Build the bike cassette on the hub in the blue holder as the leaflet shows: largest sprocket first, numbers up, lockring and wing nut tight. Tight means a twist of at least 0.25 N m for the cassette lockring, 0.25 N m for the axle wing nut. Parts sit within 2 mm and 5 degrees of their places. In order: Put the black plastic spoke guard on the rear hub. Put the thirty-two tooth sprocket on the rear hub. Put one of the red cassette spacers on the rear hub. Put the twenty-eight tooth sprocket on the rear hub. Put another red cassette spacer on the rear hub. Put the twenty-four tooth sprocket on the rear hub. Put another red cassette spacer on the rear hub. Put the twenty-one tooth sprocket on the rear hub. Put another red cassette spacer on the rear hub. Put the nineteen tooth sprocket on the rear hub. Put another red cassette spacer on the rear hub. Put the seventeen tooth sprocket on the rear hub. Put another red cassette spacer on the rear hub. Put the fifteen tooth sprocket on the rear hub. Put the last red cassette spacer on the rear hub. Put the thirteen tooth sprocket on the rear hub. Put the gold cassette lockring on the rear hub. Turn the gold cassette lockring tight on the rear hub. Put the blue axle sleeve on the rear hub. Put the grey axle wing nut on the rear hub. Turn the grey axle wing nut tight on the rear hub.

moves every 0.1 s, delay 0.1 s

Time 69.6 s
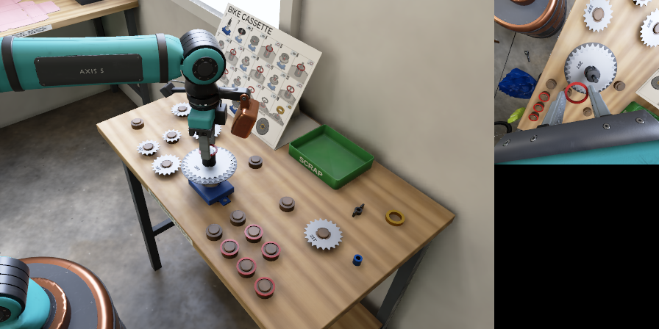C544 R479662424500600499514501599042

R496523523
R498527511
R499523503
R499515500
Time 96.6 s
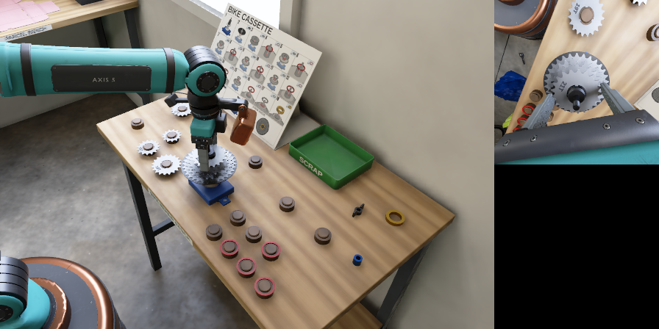C544 R478676432500600500515500599087

R499504500
hold
hold
hold
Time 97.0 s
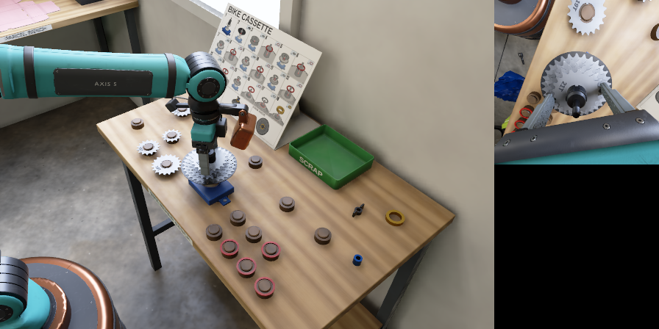C544 R478679432500600500515500599087

R498498499500500500513
hold
hold
R499499500
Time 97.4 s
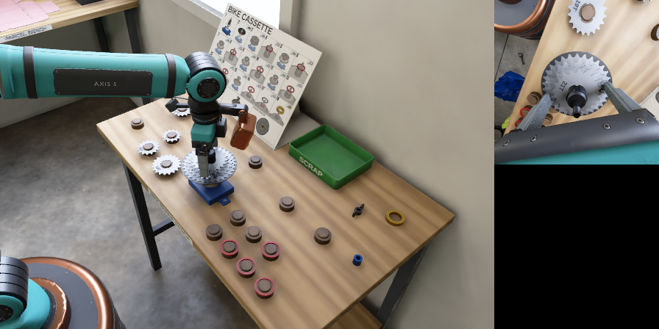C544 R478679432500600500515500599100

R499498500
R499492499
R499484496
R502472488
R505464478500500499460
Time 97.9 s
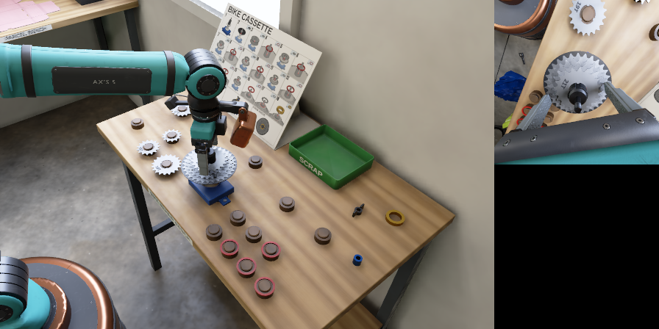C544 R478676431500600500515500599100

R508464467500500500460
R509472460500500500462
R511493456
R511509450
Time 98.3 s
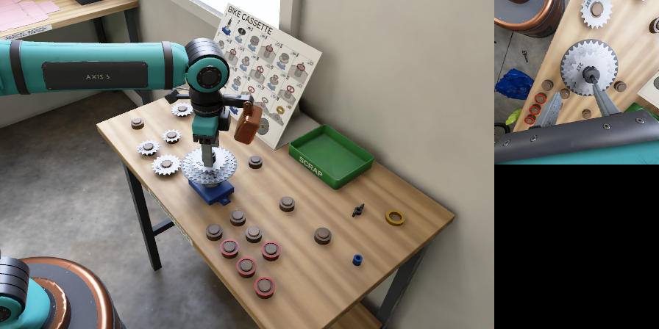C544 R481665421500600500515500599056

R512528452
R513537453
R512540453
R511540452
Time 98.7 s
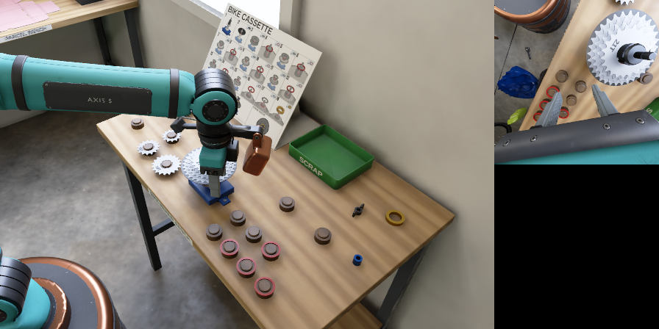C544 R486674404500600500515500599056

R511539453
R511537456
R509530464
R506522474
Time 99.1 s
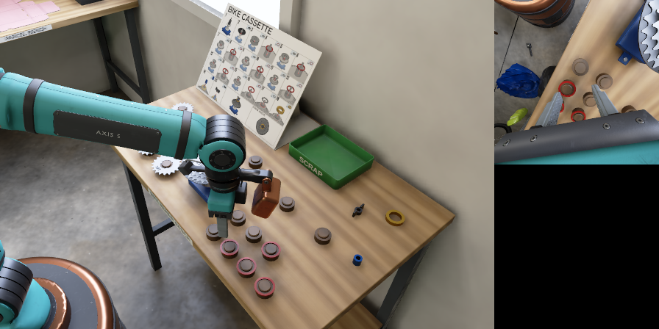C544 R490688387500600500515500599056

R502511486
R500504494
hold
hold
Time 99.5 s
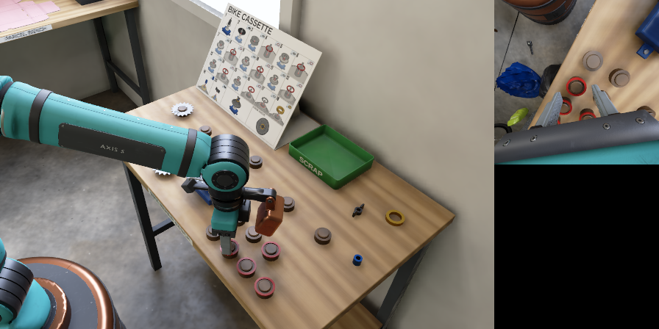C544 R491693382500600500515500599056

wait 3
R499502500
R499506500
R499512500
R499515500
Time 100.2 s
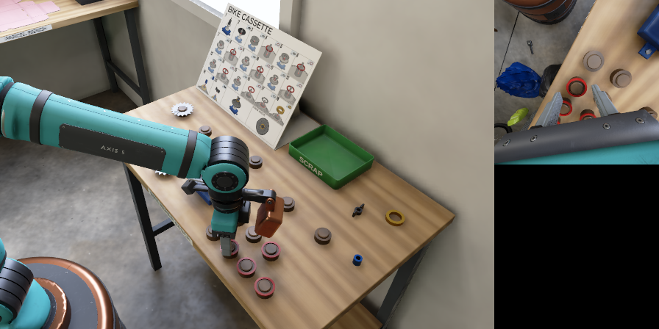C544 R491694382500600500515500599056

R499515500
R499511500
R499505500
hold
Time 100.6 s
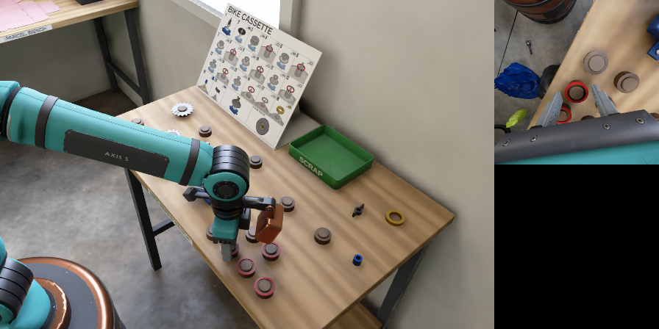C544 R491699382500600500515500599056

hold
R499499500500501500460
R499499500500501500460
R499499500500500500460
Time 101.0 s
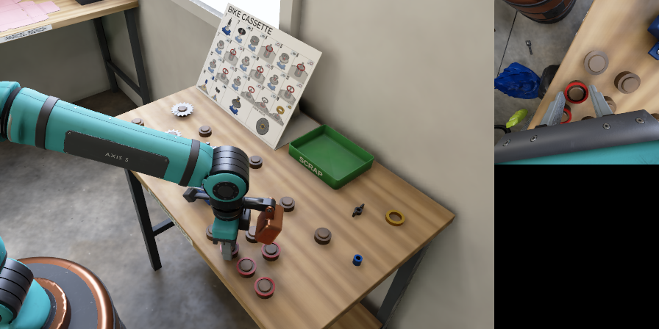C544 R491700382500600500515500599042

R499499500500500499490
R499498500500500499490
R498493500500500500490
R498485501
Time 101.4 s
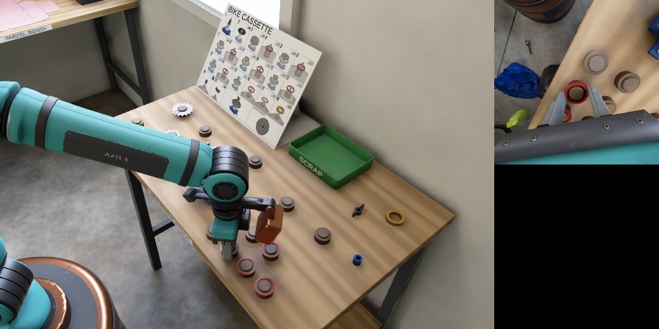C544 R491700382501600500515500599042

R497474506
R496465513
R492459526
R488457538
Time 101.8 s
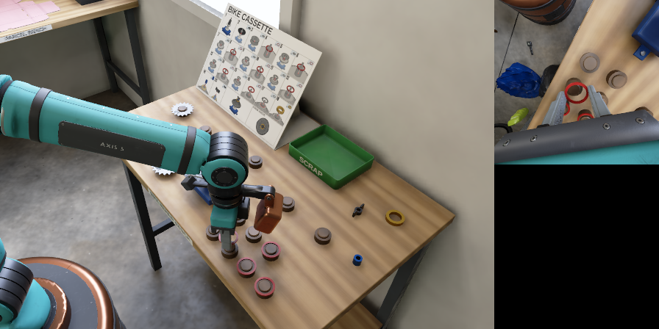C544 R491691385500600500515500599042

R485456548
R484456552
R485457553501500500500
R485458553
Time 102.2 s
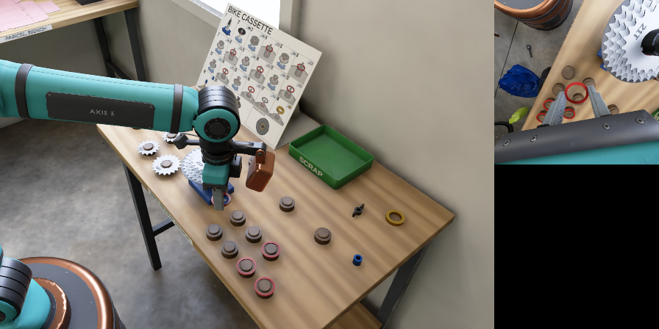C544 R486676401500600499515501599042

R484461554
R483466555
R484480554
R485494550
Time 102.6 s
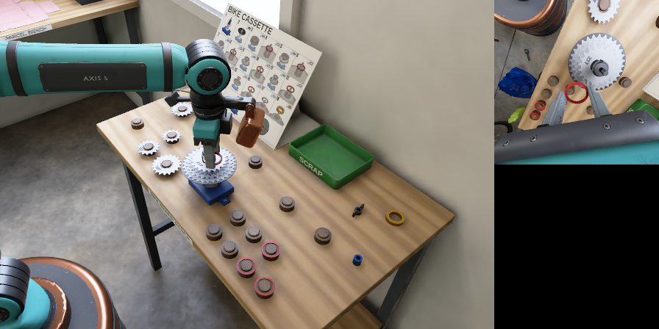C544 R481663420500600499515500599042

R489513536
R493525522
R497528509
R499522503
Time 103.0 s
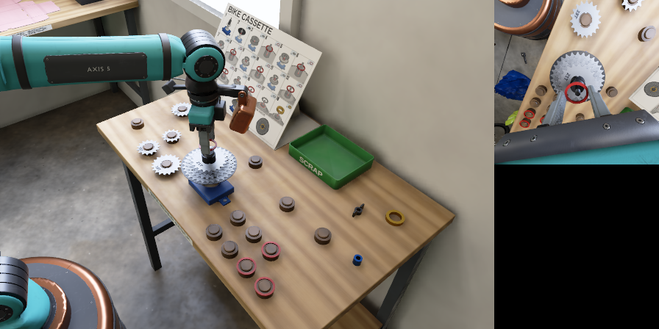C544 R478668432500600500515500599042

R499512500
hold
hold
hold
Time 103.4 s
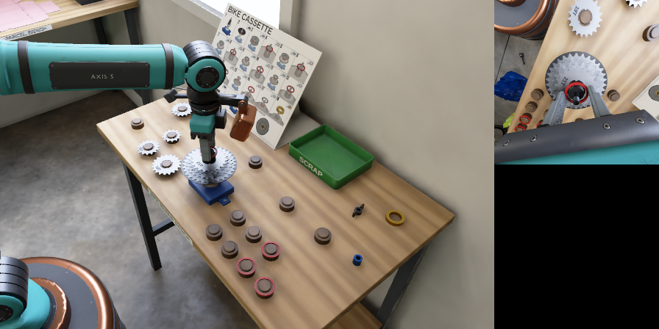C544 R478672432500600500515500599042

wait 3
R498500500
R498502500
R498507499
R498511499
R499512499
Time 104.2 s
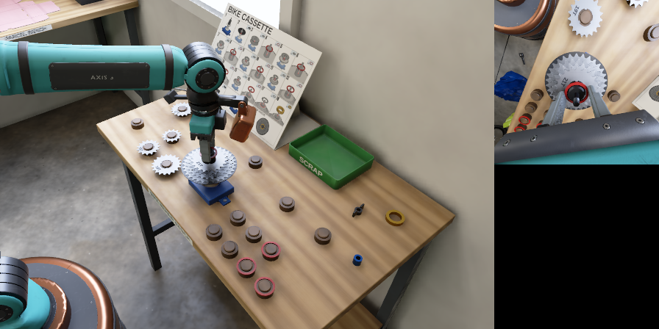C544 R478673432500600500515500599042

R499509500
R499505500
hold
hold
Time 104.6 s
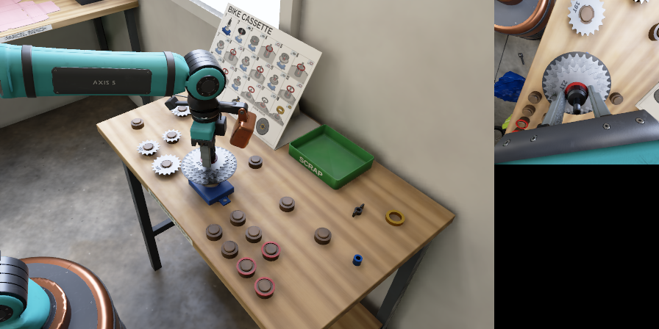C544 R478677432500600500515500599042

hold
R499498500500500500513
hold
hold
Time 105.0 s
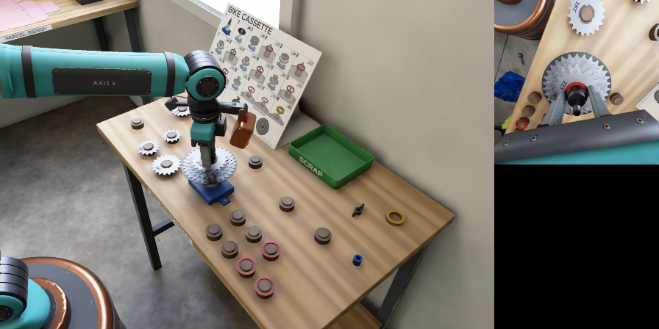C544 R478678432500600500515500599052

hold
R498498500
R497494500500499500500
R494488502500496500500
R486484507500487500500
R476484514500476500539
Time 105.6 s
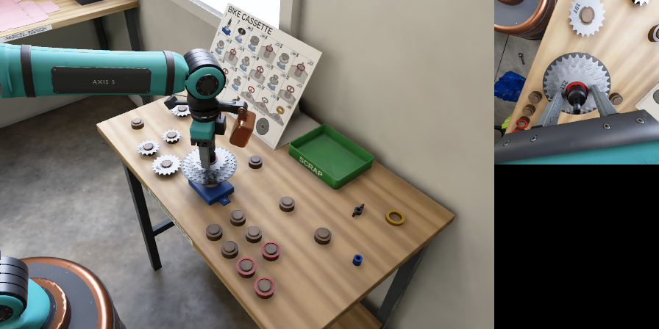C544 R478677432500600500514500599055

R463488521500464500500
R454494526500455500500
R450500528500450500500
R452505527500449500500
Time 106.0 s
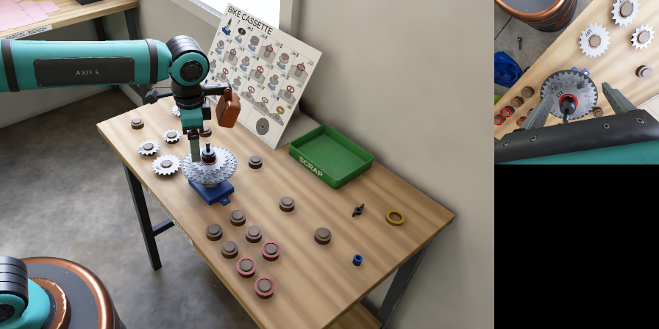C544 R467672439500600500476500597094

R460517523501449500500
R467529518501449500500
R476541513501450501500
R481545510500453500500
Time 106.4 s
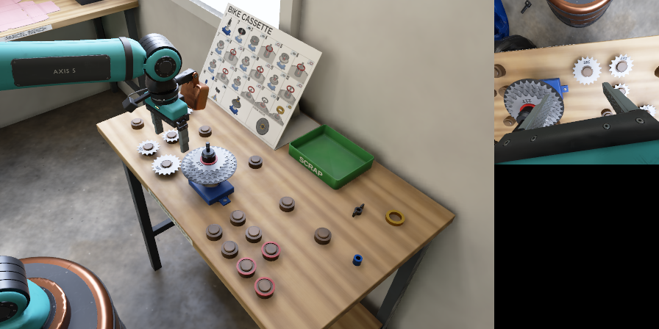C544 R452677447501600500424501565094

R486539507500462500500
R490528505500472500500
R494515502501485500500
hold
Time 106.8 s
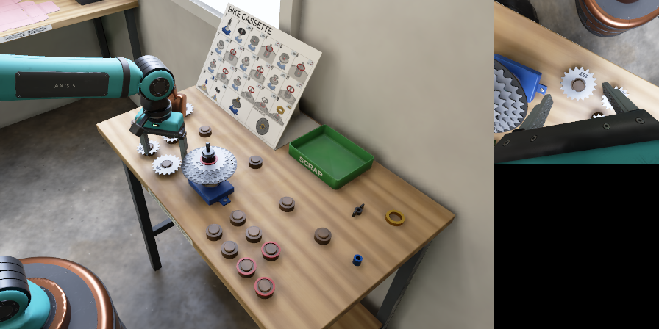C544 R447691451501600499402501520094

hold
hold
hold
hold
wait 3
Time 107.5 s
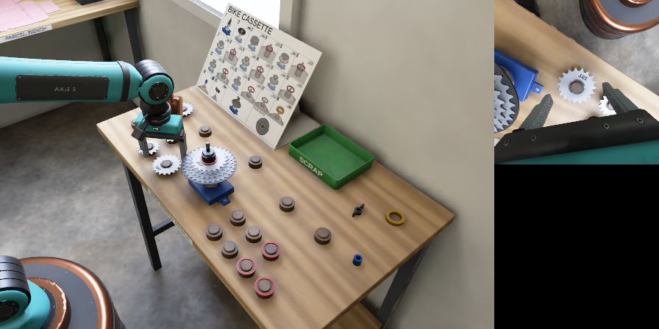C544 R446693451500600500401500515094

R500499500
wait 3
R499502499
R499506499499499501500
R499512499
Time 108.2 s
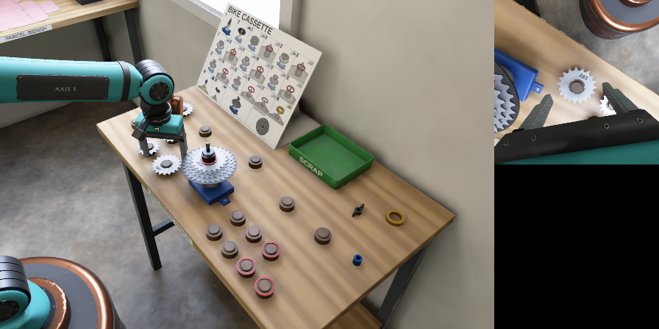C544 R446693451500600500401500515094

R499516499
R499515499
R499511499
R499506500
